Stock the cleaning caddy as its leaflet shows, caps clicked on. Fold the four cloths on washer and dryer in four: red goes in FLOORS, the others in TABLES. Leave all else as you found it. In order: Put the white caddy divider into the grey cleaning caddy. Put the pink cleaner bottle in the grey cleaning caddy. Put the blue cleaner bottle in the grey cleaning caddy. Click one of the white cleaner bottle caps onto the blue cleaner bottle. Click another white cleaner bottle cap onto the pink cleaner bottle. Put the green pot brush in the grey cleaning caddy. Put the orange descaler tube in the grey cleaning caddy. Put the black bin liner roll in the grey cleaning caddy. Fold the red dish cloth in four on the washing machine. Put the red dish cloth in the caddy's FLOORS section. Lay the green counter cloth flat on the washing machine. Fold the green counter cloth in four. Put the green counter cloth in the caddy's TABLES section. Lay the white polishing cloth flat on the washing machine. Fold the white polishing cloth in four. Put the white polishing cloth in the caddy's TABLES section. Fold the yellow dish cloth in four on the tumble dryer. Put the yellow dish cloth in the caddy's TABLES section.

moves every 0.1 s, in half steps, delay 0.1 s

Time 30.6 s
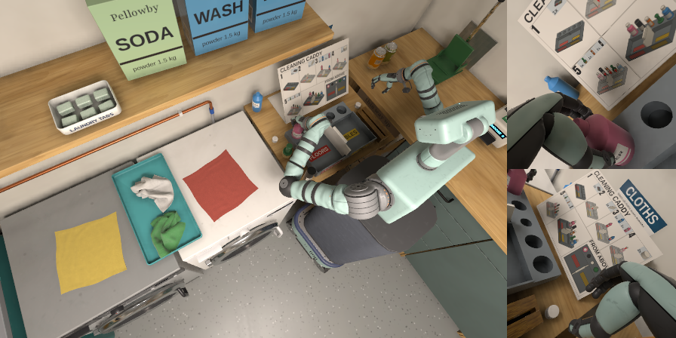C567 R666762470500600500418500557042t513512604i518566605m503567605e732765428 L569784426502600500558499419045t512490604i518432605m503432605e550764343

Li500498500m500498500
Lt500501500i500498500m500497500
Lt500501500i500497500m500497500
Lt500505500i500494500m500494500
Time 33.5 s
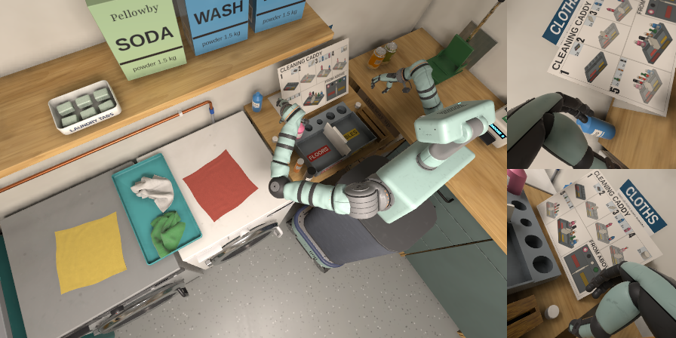C567 R666762470500600500418500557042t513512604i518566605m503567605e732765427 L543764434479597513502514401071t512503605i518420605m503420605e538752338

L471500518502526522500
L471502520502526522500
L471502520502526522500
L471500518502526522500
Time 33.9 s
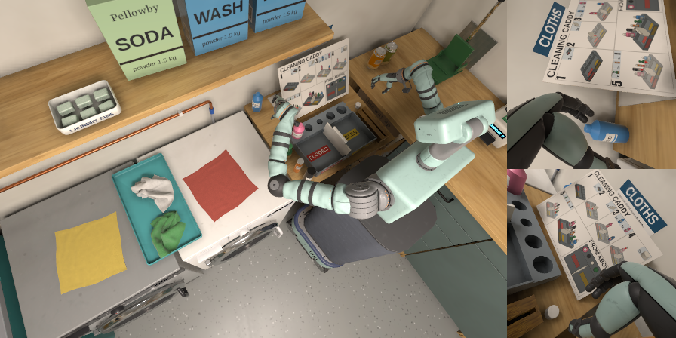C567 R666762470500600500418500557042t513512604i518566605m503567605e732765427 L536765439466592520479513403071t512503605i518420605m503420605e537750339

L471500518502526522500
L469502518502526522500
L469500518502526522500
L471500518503526524500
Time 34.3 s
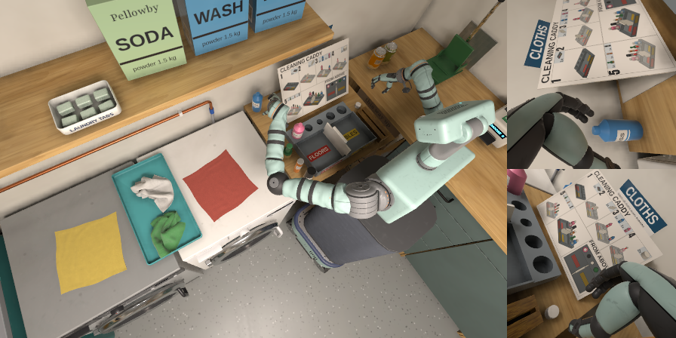C567 R666762470500600500418500557042t513512604i518566605m503567605e732765427 L528765444456585529459509409071t512503605i518420605m503420605e536747340

L471502518503526524500
L469502518502528522500
L472502522502526520500
L485506538502514512500
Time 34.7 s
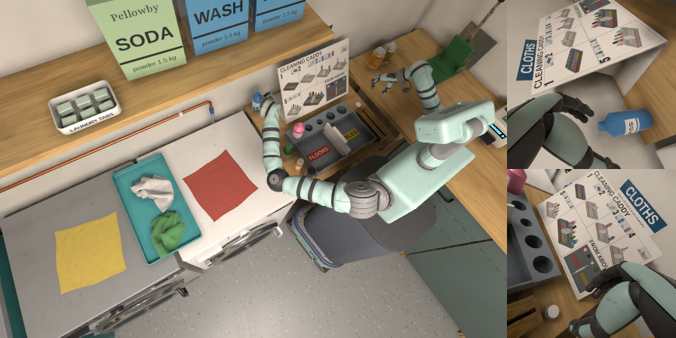C567 R666762470500600500418500557042t513512604i518566605m503567605e732765427 L521766449449577540440502420071t512503605i518420605m503420605e536745343

L497510556501504504500
L502510563
L506512562
L506518542
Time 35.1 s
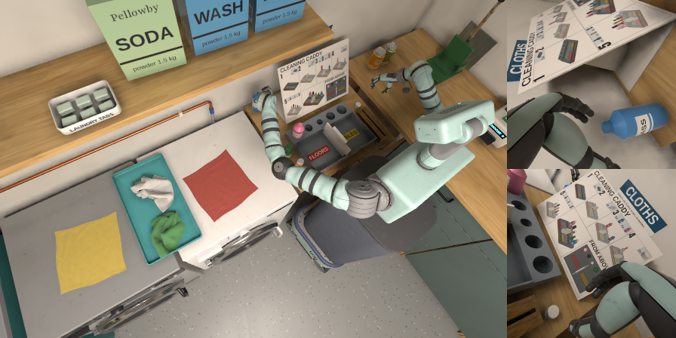C567 R665762470500600500418500557042t513512604i518566605m503567605e732765427 L520769462449575542436500423071t512503605i518420605m503420605e540742354

L506526519
L504530509
L503532506
L501534506
